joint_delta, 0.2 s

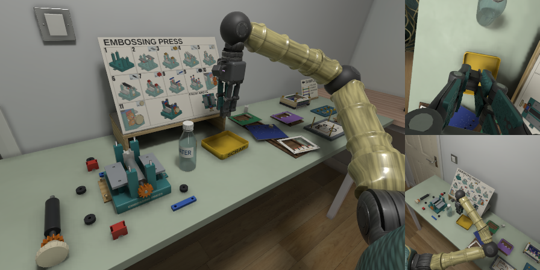R joints 168 71 42 114 -60 -107 -13, 515 -453 204, 1 1 -100, 78 -63 0, 20. Torso joints 394. Base. Camera 395 201 458, 25 -83 -49, -95 -31 5

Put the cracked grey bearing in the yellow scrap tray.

R420573589496434441479492 B500500500
